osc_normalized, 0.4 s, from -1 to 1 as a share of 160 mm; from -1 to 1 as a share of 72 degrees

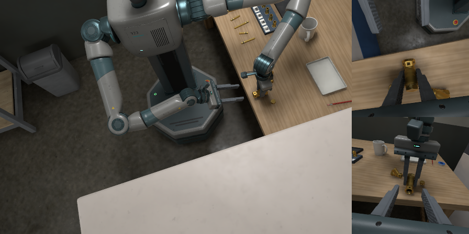R 375 346 98, -9 91 -41, 100 9 -1, 60. L 365 459 38, -1 0 -100, -100 -9 1, 30. Camera 1033 223 1446, -40 -13 -91, 14 97 -20

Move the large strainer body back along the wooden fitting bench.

[-0.001, 0.001, 0.000, 0.000, 0.000, 0.000, 0.06, 0.134, 0.241, 0.161, 0.000, 0.001, -0.174, 0.69]
